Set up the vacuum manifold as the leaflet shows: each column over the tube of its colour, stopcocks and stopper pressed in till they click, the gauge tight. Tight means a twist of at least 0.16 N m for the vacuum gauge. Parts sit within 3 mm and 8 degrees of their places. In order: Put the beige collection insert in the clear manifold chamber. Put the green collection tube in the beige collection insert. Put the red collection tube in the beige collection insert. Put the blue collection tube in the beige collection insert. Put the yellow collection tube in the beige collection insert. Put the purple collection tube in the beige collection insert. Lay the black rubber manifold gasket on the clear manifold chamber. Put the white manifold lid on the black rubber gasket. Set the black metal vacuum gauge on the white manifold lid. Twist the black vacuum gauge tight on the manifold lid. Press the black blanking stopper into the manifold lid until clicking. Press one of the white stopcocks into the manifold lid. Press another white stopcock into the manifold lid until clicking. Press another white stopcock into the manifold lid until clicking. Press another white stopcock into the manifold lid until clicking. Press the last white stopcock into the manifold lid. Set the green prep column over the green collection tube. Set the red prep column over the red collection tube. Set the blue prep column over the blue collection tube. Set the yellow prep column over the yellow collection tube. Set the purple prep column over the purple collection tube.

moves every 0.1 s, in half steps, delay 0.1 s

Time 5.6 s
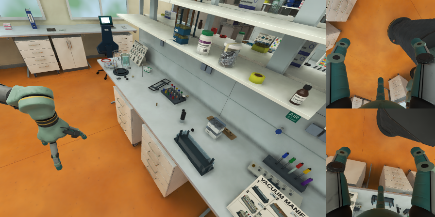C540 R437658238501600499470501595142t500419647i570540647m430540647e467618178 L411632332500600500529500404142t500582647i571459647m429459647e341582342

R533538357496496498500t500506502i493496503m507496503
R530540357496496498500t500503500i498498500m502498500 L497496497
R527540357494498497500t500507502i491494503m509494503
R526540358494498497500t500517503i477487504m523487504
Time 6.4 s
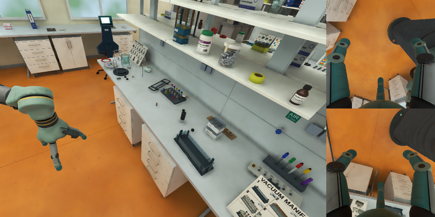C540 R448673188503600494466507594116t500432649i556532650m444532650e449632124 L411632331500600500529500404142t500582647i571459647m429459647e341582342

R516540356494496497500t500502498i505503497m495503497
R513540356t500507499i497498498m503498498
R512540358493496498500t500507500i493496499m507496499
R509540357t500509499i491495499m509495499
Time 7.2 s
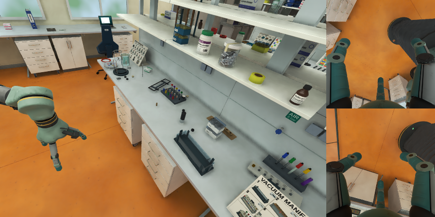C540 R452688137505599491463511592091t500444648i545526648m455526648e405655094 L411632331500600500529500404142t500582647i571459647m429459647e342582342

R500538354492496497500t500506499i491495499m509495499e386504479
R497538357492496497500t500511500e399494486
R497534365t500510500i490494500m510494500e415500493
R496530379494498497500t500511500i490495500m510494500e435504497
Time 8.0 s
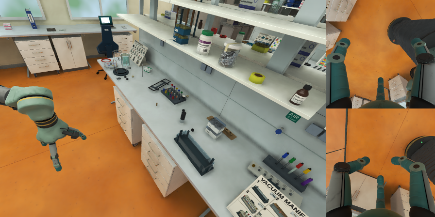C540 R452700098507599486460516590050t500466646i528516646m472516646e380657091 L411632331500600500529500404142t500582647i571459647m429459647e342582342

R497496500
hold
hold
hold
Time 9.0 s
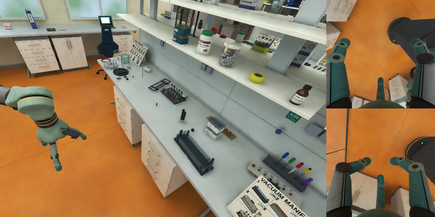C540 R452699098508599485460517590052t500466647i529517647m471517647e380657091 L411632331500600500529500404142t500582647i571459647m429459647e342582342

B501500501
B507504511
B518511527
B530518545
B538523557
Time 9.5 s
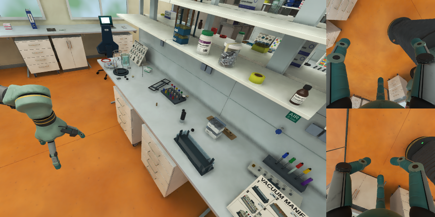C540 R460700105509599486456516588052t500466647i529517647m471517647e395657099 L407631335500600501534501406142t500582647i571459647m429459647e339582347

B540526561
B538524557
B530519546
B518511528
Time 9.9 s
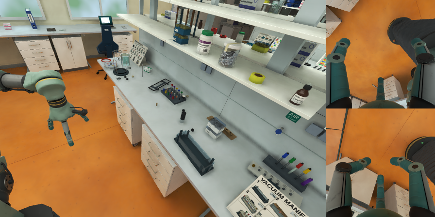C540 R495699143510599486441517579052t500466647i529517647m471517647e428657121 L405633362499600499549500413142t500582647i571459647m429459647e332582356

B507504512
B507500511
B516501522
B527503535
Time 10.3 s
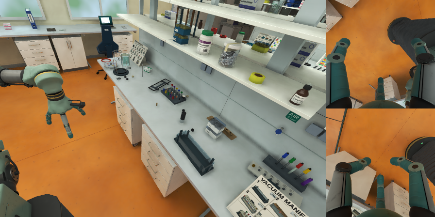C540 R500699150512599488438517576052t500466647i529517647m471517647e437657127 L397631363501600501554500416142t500582647i571459647m429459647e330582357

B537504547
B545506557
B551507565
B554508571
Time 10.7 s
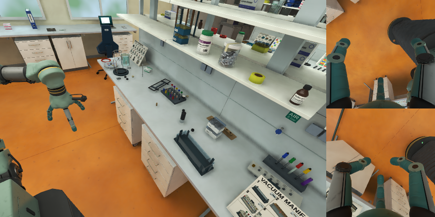C540 R529700182513599490427516566052t500466647i529517647m471517647e471656151 L398632379499600500565500424142t500582647i571459647m429459647e329582362

B556509574
B556509575
B555509573
R498496502 B552508569
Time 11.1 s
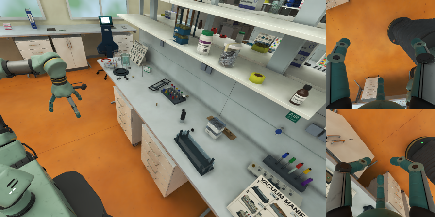C540 R557699232515599493415517549052t500466647i529517647m471517647e508657189 L387632395500600500580500440142t500582647i571459647m429459647e324582365

B548507562
B541505554
B533504543
B524503531
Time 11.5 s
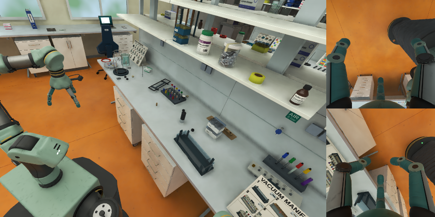C540 R573699278516599495407517533052t500466647i529517647m471517647e530657223 L377632410499600499589500455142t500582647i571459647m429459647e320582366

B514501518
B506499509
B507496511
B515492523
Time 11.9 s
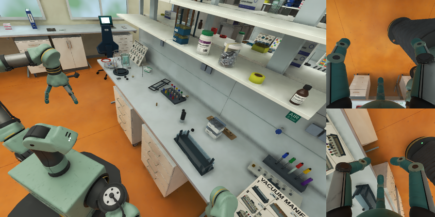C540 R576699290516599496406517529052t500466647i529517647m471517647e535657232 L373632411500600500591500459142t500582647i571459647m429459647e319582366

B525487537
B535482550
B543479560
B548476569
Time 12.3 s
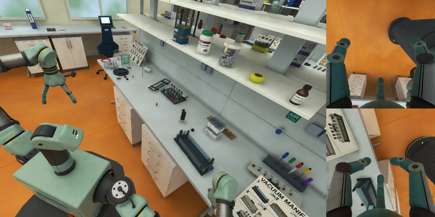C540 R586699317517599499403517517052t500466647i529517647m471517647e556657260 L370632414500600500596500470142t500582647i571459647m429459647e324582364

B551475574
B553474577
B553475577
B551475575
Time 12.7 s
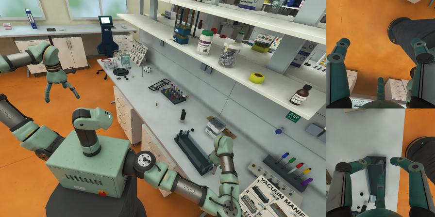C540 R599700371516599502401516496052t500466647i529517647m471517647e581656309 L367632419500600500600500492142t500582647i571459647m429459647e332582359

B548477569
B542479561
B535483550
B526487538
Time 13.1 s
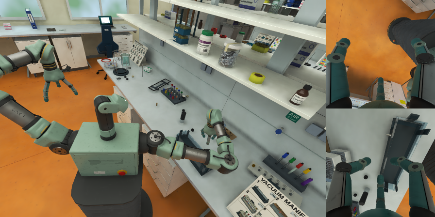C540 R598700421516599504404516477052t500466647i529517647m471517647e593656352 L362632423500600499599500511142t500582647i571459647m429459647e338582356

B517491524
B507495512
B506493513
B512484526
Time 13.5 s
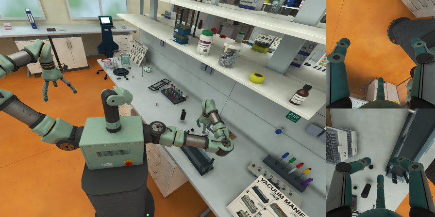C540 R596699436516599506406517471052t500466647i529517647m471517647e595657364 L360632423500600500598500517142t500582647i571459647m429459647e341583354

B521474544
B527467556
B530463561
B528465558
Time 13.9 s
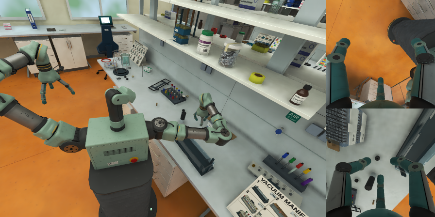C540 R593699464515599508410517459052t500466647i529517647m471517647e603657400 L361632420500600500595500530142t500582647i571459647m429459647e353582352

B522472547
B513483529
hold
hold
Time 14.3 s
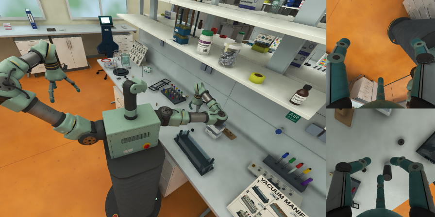C540 R589700492513599509416516448052t500466647i529517647m471517647e605656420 L364632422500600499591501541142t500582647i571459647m429459647e360583348

hold
hold
hold
hold
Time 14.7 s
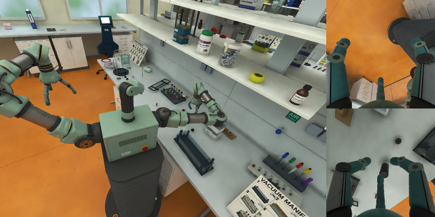C540 R588698489514599510416517449052t500466647i529517647m471517647e605657420 L362632418500600500591500541142t500582647i571459647m429459647e361582350

hold
hold
hold
hold
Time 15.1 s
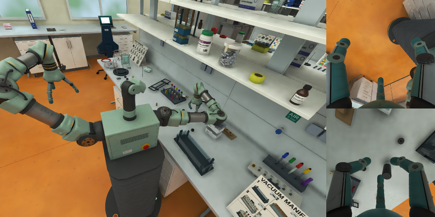C540 R589700491514599509416516449052t500466647i529517647m471517647e605657420 L363632420500600499591500541142t500582647i571459647m429459647e361582350

hold
hold
R511502509
R527504518
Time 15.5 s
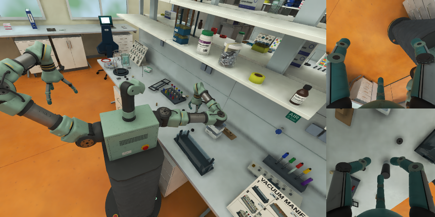C540 R589699490514599510416517449052t500466647i529517647m471517647e605657420 L363632419500600500591500541142t500582647i571459647m429459647e361582350

R554510533502498499500
R581516546
R605522556502496496500e495500535
R621526562e492502542
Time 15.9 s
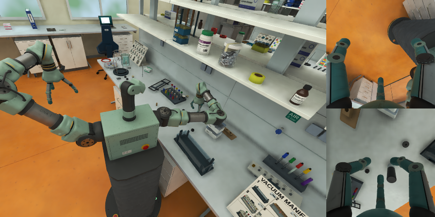C540 R599702497514599510416517448052t500466647i529517647m471517647e604656424 L363632420500600500591500541142t500582647i571459647m429459647e361582350

R634528556501496494500e491506543
R638526545502496496500
R644526525504496495500
R644528507504496495500
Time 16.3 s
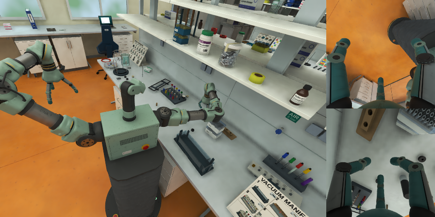C540 R623707507515598510418518446052t500466647i529517647m471517647e603656432 L363632420500600500591500541142t500582647i571459647m429459647e361582350

R637534490 L497498492
R620544483502496496500
R586562484502498496500
R554572490
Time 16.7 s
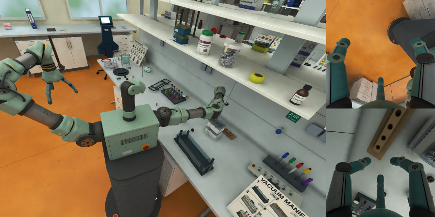C540 R646715506516598511419520445052t500466647i529517647m471517647e601656439 L363632419500600500591500541142t500582647i571459647m429459647e361582349

R525566495502500496500
R509550496e495516511
R502526496
hold
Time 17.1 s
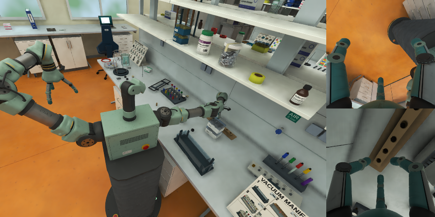C540 R651726506517598512420521444052t500466647i529517647m471517647e600659441 L363632420500600500591500541142t500582647i571459647m429459647e360582349

hold
hold
hold
R498508497498502501500t500498500i502501500m498501500
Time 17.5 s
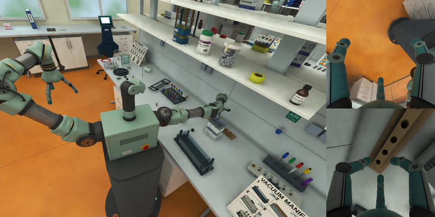C540 R651727505518598512420522445052t500466647i529517647m471517647e600659441 L363632419500600500591500541142t500582647i571459647m429459647e360582349

R501518494t500496500i503502500m497502500
R503528493498504504500t500495500i504502500m496503500
R504532492498504504500t500497500m497502500
R503540493498504504500t500497500i503502500m496502500
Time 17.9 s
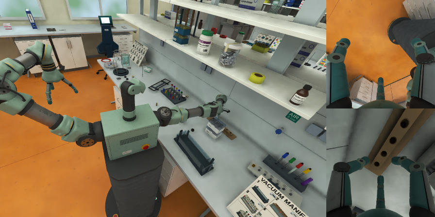C540 R651732505516598511418519446061t500461647i533519647m467519647e599659445 L363632419500600500591500541142t500582647i571459647m429459647e360582350

R503546493498504504500
R503544493i502501500m498501500
R502538496
R501524497
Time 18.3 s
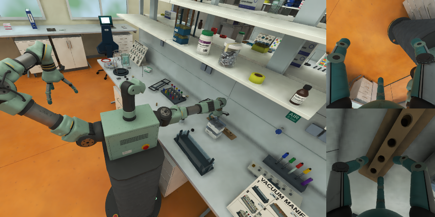C540 R652740504515599509417517447065t500459647i535520647m465520647e595659453 L363632420500600500591500541142t500582647i571459647m429459647e360582349

hold
hold
Rt500504500i497498500m503498500
Rt500505500i495498500m504498500
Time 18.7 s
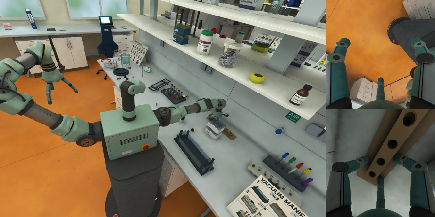C540 R652742504514599509417517447064t500460647i535520647m465520647e593660456 L363632419500600500591500541142t500582647i571459647m429459647e360582349

Rt500506500i495498500m504498500
Rt500506500i495497500m504498500
Rt500506500i496497500m504497500
Rt500506500i496497500m504497500
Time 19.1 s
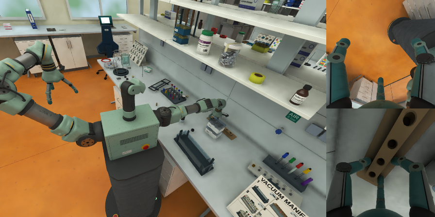C540 R652742504514599509417517447051t500468647i529517647m470517647e593660456 L363632420500600500591500541142t500582647i571459647m429459647e360582349

Rt500506500i495497500m504498500
Rt500500499i495498500m504498500
Ri495497500m504498500
Ri495497500m504497500
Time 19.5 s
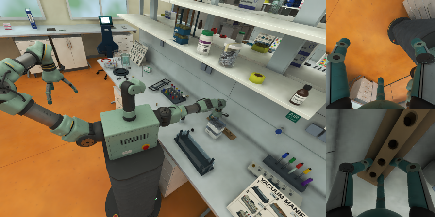C540 R652742504514599509417517447043t500470646i524515647m474515647e593660456 L363632419500600500591500541142t500582647i571459647m429459647e360582349

R498496497i495496500m504497500
Rt500499500i495496499m505497500
Ri494496499m505497500
Rm505497499
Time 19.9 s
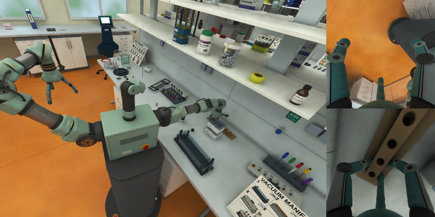C540 R652742504514599509417517447037t500467646i520512647m479512647e593660456 L363632419500600500591500541142t500582647i571459647m429459647e360582349

Ri495496499m505497499
Ri495496500m505497500
Rt500501500m500499500
Rt500501500i495496499m499500500
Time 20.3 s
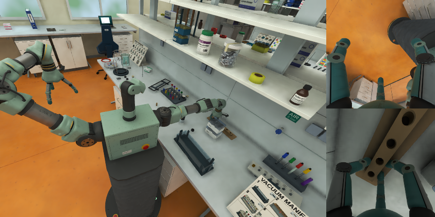C540 R652742504514599509417517447033t500466647i516510648m482510647e593660456 L363632419500600500591500541142t500582647i571459647m429459647e360582349

Rt500501500i494495499
Ri494495499
Ri494495499
Ri493495499
Ri493494498
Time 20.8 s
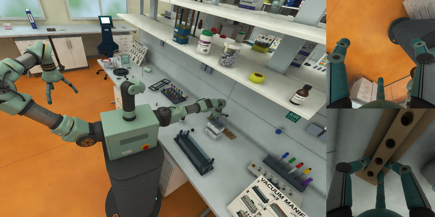C540 R652742504514599509417517447031t500465647i512509648m482511647e593660456 L363632419500600500591500541142t500582647i571459647m429459647e360582349

Ri492494498
Rt500504499i495495497m503499499
Rt500508498i491493494m507496497
Rt500512497i487490491m512493495
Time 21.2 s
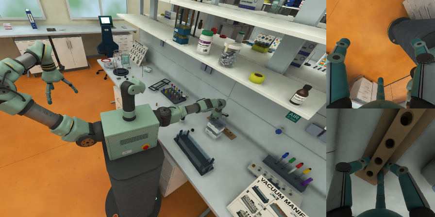C540 R652742504514599509417517447028t500464647i508508648m483510646e593660456 L363632419500600500591500541142t500582647i571459647m429459647e360582349

Rt500513496i487489491m511494495
Rt500513496m507495496
Ri492489493m504496497
hold
Rm503495498
hold
Ri493488494
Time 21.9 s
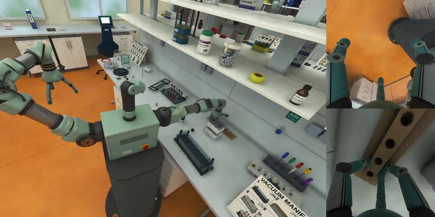C540 R652742504514599509417517447020t500466647i503507646m490507644e593660456 L363632419500600500591500541142t500582647i571459647m429459647e360582349

hold
hold
hold
hold
R497494495i494487494m502494498
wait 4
